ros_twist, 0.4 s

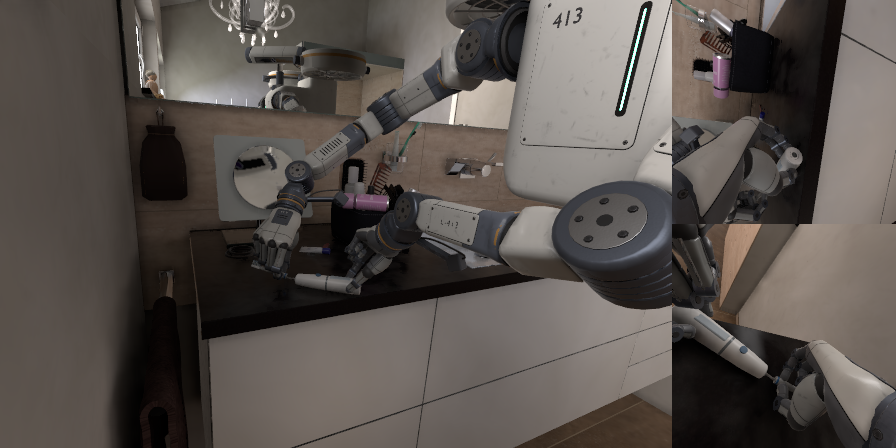R 358 -355 14, 12 -1 -99, 57 82 6, 0, tips 18 35 106, 20 55 109, 6 45 63, -10 43 56, -22 41 51. L 232 -271 23, 48 -30 -82, 53 85 0, 22, tips 15 -28 124, 24 -66 125, 6 -65 125, -10 -42 56, -22 -41 51. Camera 529 270 293, -41 -88 -25, -91 41 6

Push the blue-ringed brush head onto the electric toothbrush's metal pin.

right_twist: {linear: {x: -0.003, y: -0.001, z: -0.006}, angular: {x: 0.00, y: 0.00, z: 0.00}}
right_gripper: {position: 0.000}
right_thumb: {thumb_x: 0.000, thumb_y: 0.000, thumb_z: 0.000}
right_index: {index_x: 0.000, index_y: 0.000, index_z: 0.000}
right_middle: {middle_x: 0.000, middle_y: 0.000, middle_z: 0.000}
right_ring: {ring_x: 0.000, ring_y: 0.000, ring_z: 0.000}
right_little: {little_x: 0.000, little_y: 0.000, little_z: 0.000}
left_twist: {linear: {x: 0.000, y: 0.000, z: 0.000}, angular: {x: 0.00, y: 0.00, z: 0.00}}
left_gripper: {position: 0.007}
left_thumb: {thumb_x: 0.000, thumb_y: 0.000, thumb_z: 0.000}
left_index: {index_x: 0.000, index_y: 0.000, index_z: 0.000}
left_middle: {middle_x: 0.000, middle_y: 0.000, middle_z: 0.000}
left_ring: {ring_x: 0.000, ring_y: 0.000, ring_z: 0.000}
left_little: {little_x: 0.000, little_y: 0.000, little_z: 0.000}
